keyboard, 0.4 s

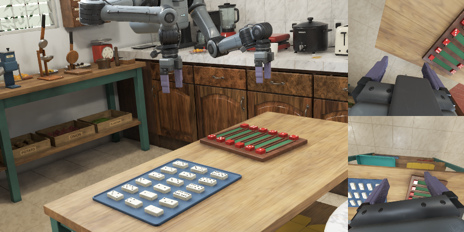R -37 375 1797, 0 100 0, 50 0 86, 94. L 368 408 1991, 0 100 0, -50 0 -86, 94. Base. Camera 1434, -2 27 96, 100 8 0

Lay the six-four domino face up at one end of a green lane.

B -38 -119 8.5
